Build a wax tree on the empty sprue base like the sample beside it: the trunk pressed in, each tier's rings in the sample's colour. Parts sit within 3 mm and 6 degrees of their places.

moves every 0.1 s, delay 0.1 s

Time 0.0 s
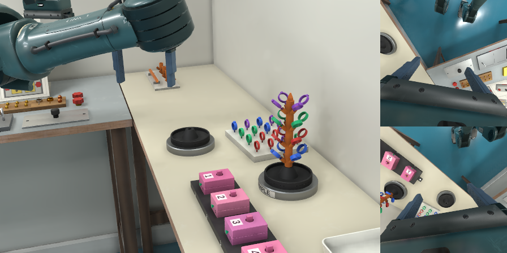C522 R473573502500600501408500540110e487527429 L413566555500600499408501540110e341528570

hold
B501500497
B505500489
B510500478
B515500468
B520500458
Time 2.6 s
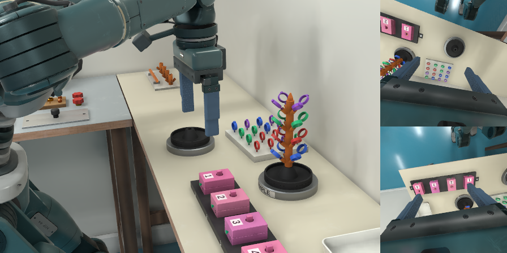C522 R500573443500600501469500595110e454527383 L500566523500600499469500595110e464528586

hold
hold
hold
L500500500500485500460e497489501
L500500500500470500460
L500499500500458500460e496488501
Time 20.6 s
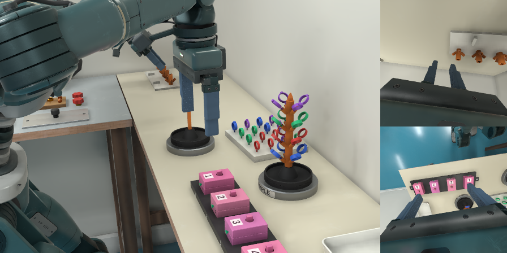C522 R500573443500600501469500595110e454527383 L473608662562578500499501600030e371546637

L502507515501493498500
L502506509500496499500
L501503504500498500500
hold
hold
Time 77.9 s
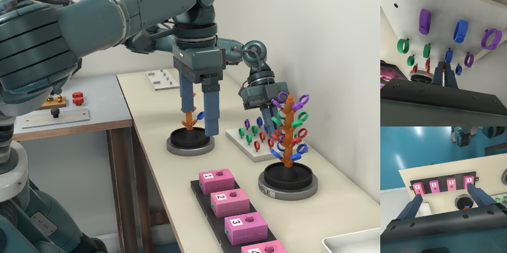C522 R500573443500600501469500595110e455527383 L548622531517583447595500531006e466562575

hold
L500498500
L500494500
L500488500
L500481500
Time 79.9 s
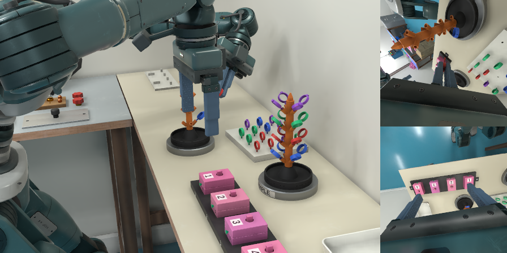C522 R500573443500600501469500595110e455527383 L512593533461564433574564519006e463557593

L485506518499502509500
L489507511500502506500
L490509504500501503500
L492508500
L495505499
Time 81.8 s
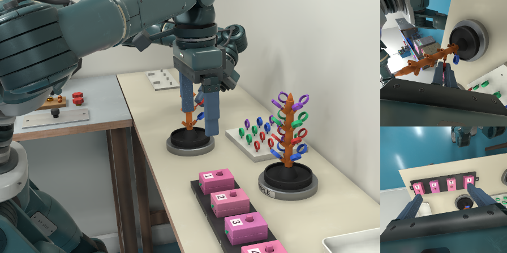C522 R500573443500600501469500595110e455527383 L502600539453557432566573516006e457563600

hold
hold
hold
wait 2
L499500500500500500510
hold
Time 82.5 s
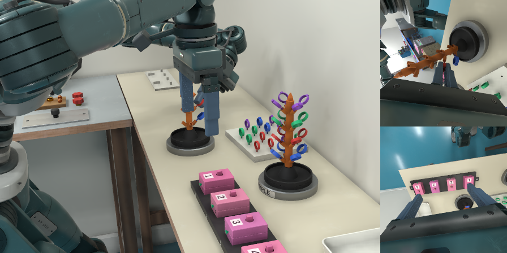C522 R500573443500600501469500595110e455527383 L501600539453556432566574516006e457564601

L500500500
hold
L502498500
L504496501
L508491501
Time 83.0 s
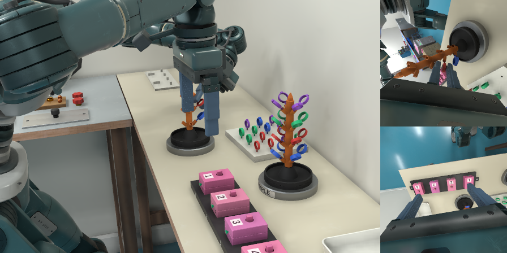C522 R500573443500600501469500595110e455527383 L501600539453556432566574516016e457564601

L513486503
L516486503501500498504
L516491502501499495500
L516497501501498490500
L517503501502497486500
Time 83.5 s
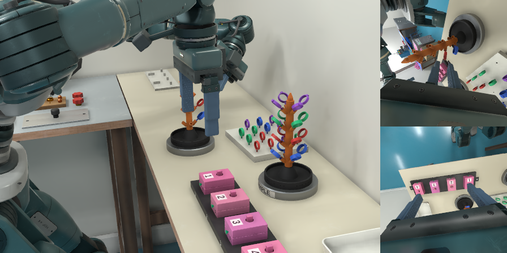C522 R500573443500600501469500595110e455527383 L508595540455559432568571516020e460559596

L517507501503498483500
L516510500503498482500
L515512499504497482500
L514514499504497483500
L514515500504498483500
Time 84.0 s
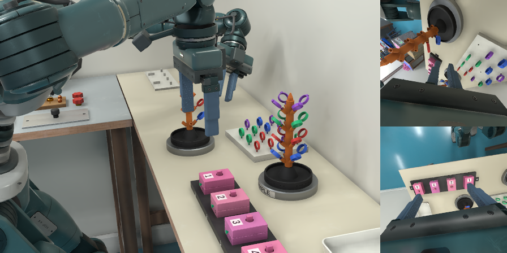C522 R500573443500600501469500595110e455527383 L517599540479573435586546524020e458558601

L513516499505498483500
L512517499506498483500
L511517499506499484500
L510516499505499487500
L508515498504499490500
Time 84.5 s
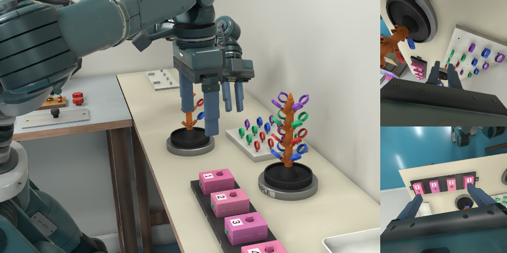C522 R500573443500600501469500595110e455527383 L524607540505582443594514530020e455560606

L506514497503499492500
L504512498502500495500
L502508499501500497500
L501503499
hold
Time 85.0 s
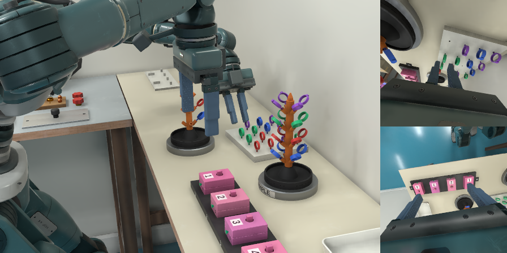C522 R500573443500600501469500595110e455527383 L527614539517584448595500531020e454562606

hold
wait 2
L501506498
L502513497
L501516496
L501514496
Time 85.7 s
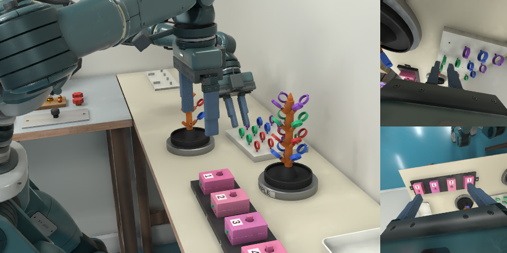C522 R500573443500600501469500595110e455527383 L528617538517584448595500531020e454563605

L501510497
L501506498
hold
hold
L500500500500499500480
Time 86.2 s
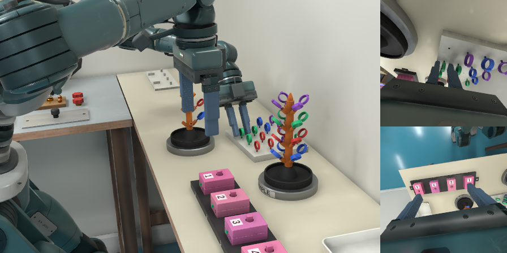C522 R500573443500600501469500595110e455527383 L528622537517584448595500531020e455566603

hold
hold
hold
hold
hold
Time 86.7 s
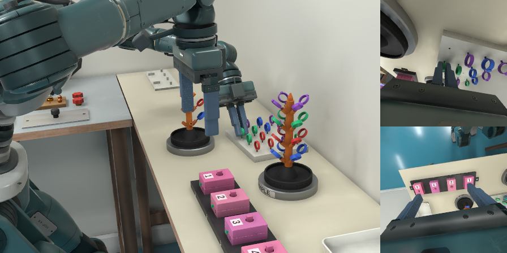C522 R500573443500600501469500595110e455527383 L528622537517584448595500532007e455566603

L500499500
L500496500
L500491500
L500484500
L499477500500500501500
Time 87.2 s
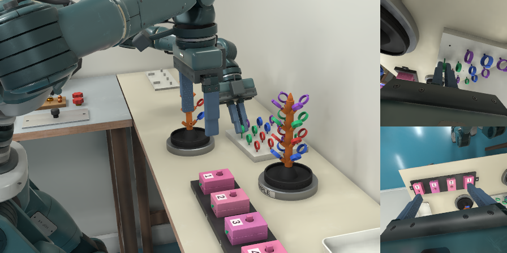C522 R500573443500600501469500595110e455527383 L528619537517584448595500532007e455565604

L496472501498501506500
L492470501496501510500
L489471502494501514500
L486473503494502516500
L485475502494502517500
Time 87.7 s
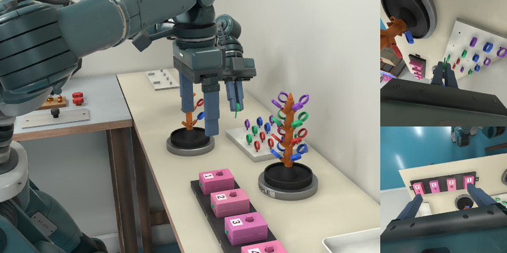C522 R500573443500600501469500595110e455527383 L524604538503581442594518530007e456559604

L485477502495502517500
L484479503495502518500
L484481503496502518500
L484482503496503518500
L484483503497503517500
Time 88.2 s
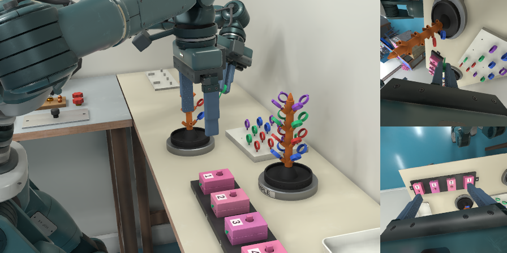C522 R500573443500600501469500595110e455527383 L515592539475571435583550523007e459555601

L484487503497503516500
L485490502498503515500
L487494502499502512500
L489498501499502508500
L490504500499501505500
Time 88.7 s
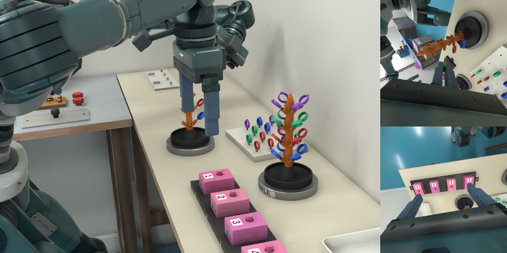C522 R500573443500600501469500595110e455527383 L508586540455559433568571517007e461555598

L491507498
L494507498
L497504500
L499502500
hold
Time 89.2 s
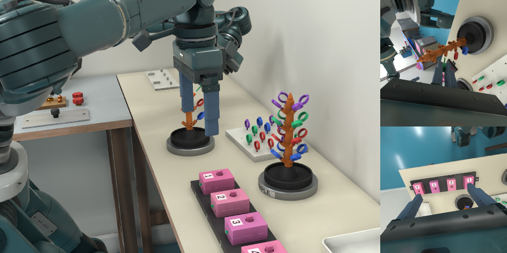C522 R500573443500600501469500595110e455527383 L504588539452557433566574516007e459557599

L500500500
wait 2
L499502500
L497503499500499500500
L496504499
L496504499
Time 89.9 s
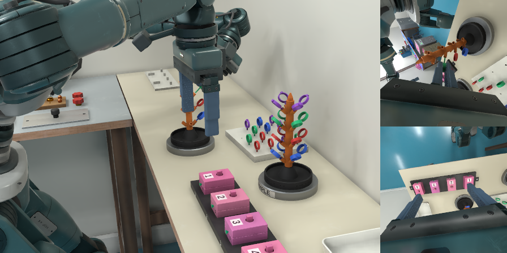C522 R500573443500600501469500595110e455527383 L503589539453557432566574516007e459558600

L496504499
L496504499
L497504500
L497503500
hold
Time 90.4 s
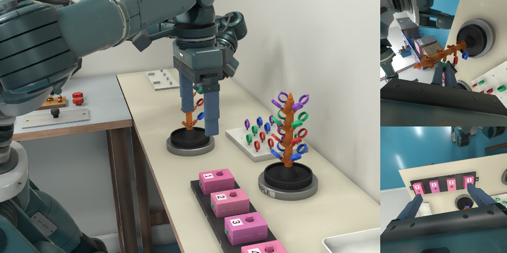C522 R500573443500600501469500595110e455527383 L501591539453557432566574516007e457559602

hold
hold
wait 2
L499501500500500500510
hold
L500500500
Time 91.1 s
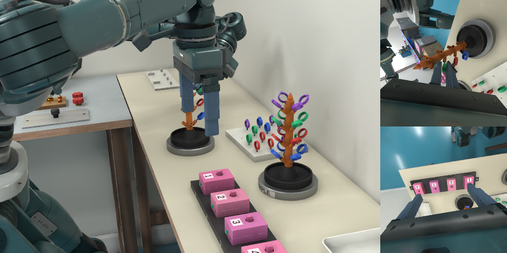C522 R500573443500600501469500595110e455527383 L501592539453557432566574516015e457560603

hold
L502498500
L504496501
L508491501
L513486502
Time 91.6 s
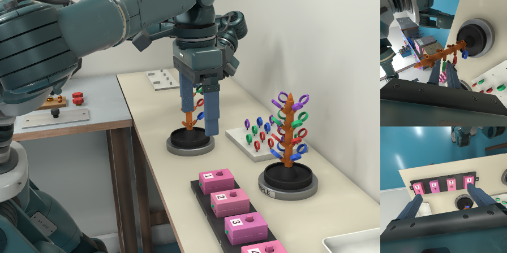C522 R500573443500600501469500595110e455527383 L502590539453557432566574516017e457559602

L516487507500500498503
L516493514500499494500
L516501523501497490500
L520508531501496486500
L524514533501495483500
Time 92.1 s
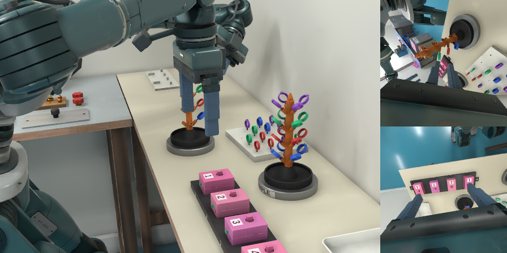C522 R500573443500600501469500595110e455527383 L511587547462562432573566519020e459554600

L526518531502495481500
L528519525503496481500
L530520519503496482500
L533522513504495482500
L535523507505495481500
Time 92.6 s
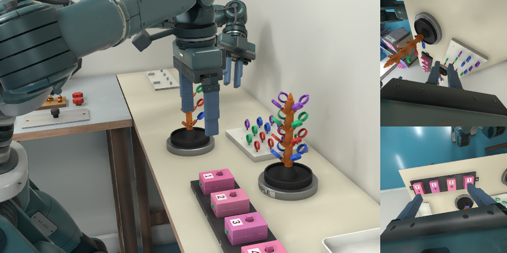C522 R500573443500600501469500595110e455527383 L526597561491574433589536528020e456555605

L535523501505496482500
L535523495505496483500
L534522490505497485500
L529520488504497487500
L521517489503498491500
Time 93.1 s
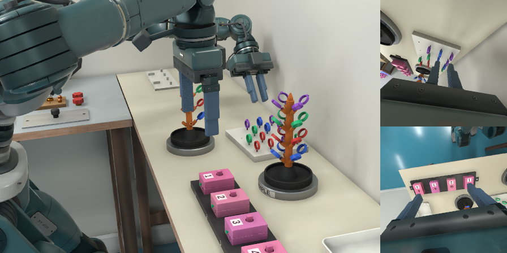C522 R500573443500600501469500595110e455527383 L544609561519579441593505536020e459559599

L512512492502499494500
L506507495501499497500
hold
L500501499
hold
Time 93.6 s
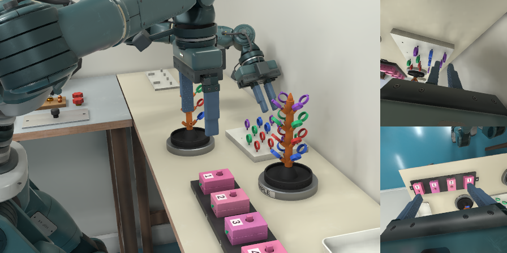C522 R500573443500600501469500595110e455527383 L549614558526579444592497538020e461561595

hold
hold
L501507498
L502514496501500501500
L502516495
L502513495
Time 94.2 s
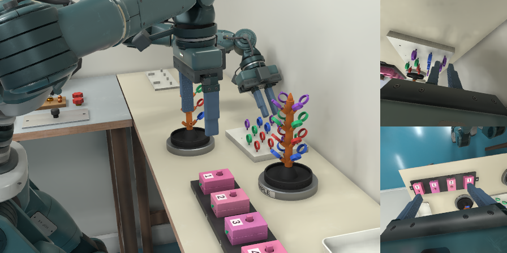C522 R500573443500600501469500595110e455527383 L549618557525579444593497538020e461563592

L501510497
L501506498
hold
hold
hold
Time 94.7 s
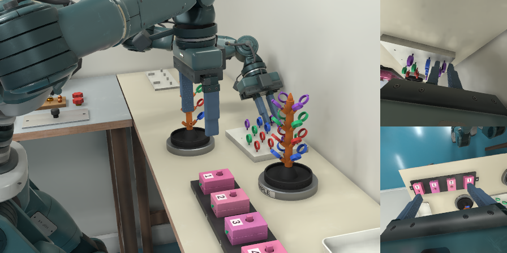C522 R500573443500600501469500595110e455527383 L550622555525579444592497538020e463564588

L500500500500500500480
hold
hold
hold
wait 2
L500498500
